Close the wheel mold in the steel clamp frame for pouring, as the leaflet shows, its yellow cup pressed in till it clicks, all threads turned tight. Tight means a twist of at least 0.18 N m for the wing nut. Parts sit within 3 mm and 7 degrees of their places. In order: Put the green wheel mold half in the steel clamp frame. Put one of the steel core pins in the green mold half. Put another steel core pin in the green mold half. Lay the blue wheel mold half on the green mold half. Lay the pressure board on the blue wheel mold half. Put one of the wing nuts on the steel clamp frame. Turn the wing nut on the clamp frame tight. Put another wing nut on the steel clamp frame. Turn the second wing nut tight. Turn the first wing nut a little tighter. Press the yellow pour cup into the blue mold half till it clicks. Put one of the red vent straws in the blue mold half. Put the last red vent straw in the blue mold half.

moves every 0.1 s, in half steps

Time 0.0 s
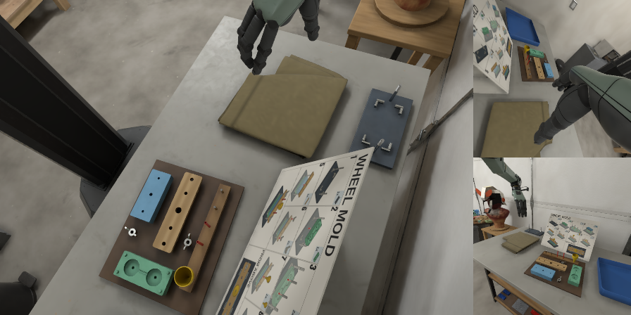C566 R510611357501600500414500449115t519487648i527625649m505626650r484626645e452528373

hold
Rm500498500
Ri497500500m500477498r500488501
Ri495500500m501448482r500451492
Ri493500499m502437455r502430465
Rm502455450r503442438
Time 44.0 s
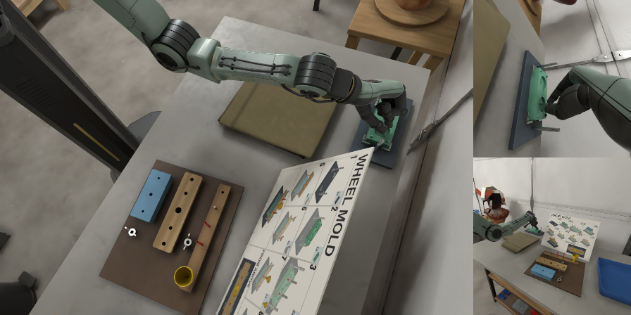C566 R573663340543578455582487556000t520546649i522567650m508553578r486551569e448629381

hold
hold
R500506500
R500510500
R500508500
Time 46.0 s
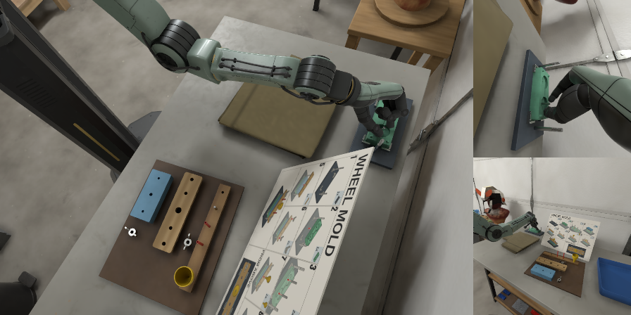C566 R573664340543578455582487556006t520538649i521574651m508552585r487549578e448629382

R498470500r500500502
R489466498m500500503
R475468496500498500500
R446474494
R419478488500496498500m500500501
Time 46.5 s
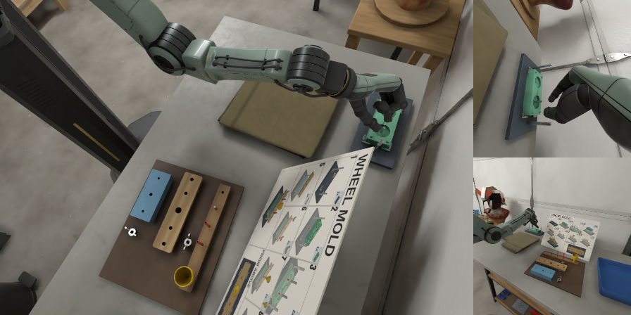C566 R567656340544578455581487557006t520538649i521574651m508552589r487549579e444632382

R401484483500496498500
R395488481500496498500
R396492476500496500500
R397494470500496500500
R397494468500496500500
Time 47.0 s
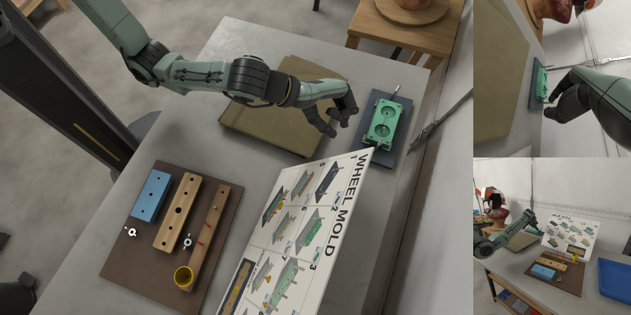C566 R539652334548576456579486560006t520538649i521574651m508552590r487549579e425643383

R396496466500496500500
R399498461500496500500
R401500457500496500500
R402500453500496500500
R404502451500496500500
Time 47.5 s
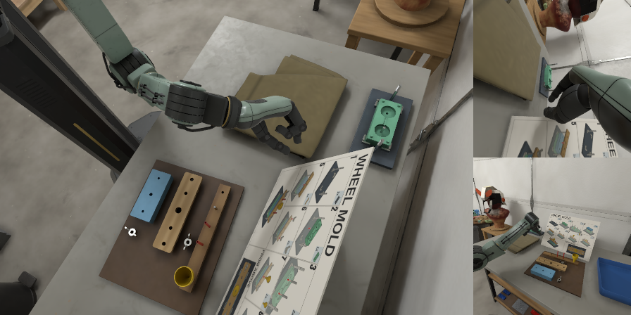C566 R511651323551575458576485564006t520538649i521574651m508552590r487549579e411648382

R405502448500496500500
R406504444500496500500
R410506439498496500500
R411508437498496500500
R413510437500496500500
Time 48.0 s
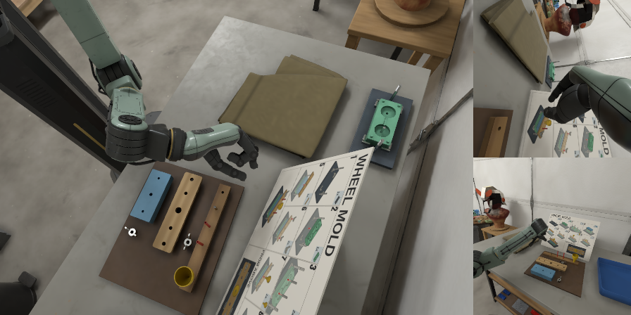C566 R486652308554574459573484567006t520538649i521574651m508552590r487549579e402648377

R417512436500496500500
R430516440500496500500
R444520449
R461522464500498502500
R478520480
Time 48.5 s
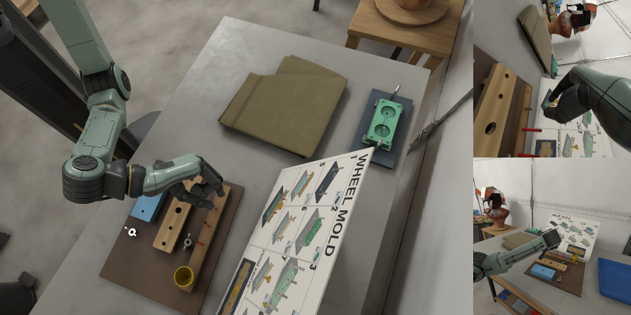C566 R469656294556573462570483570006t520538649i521574651m508552590r487549579e397646369

R490512492
hold
hold
hold
hold
R500514500
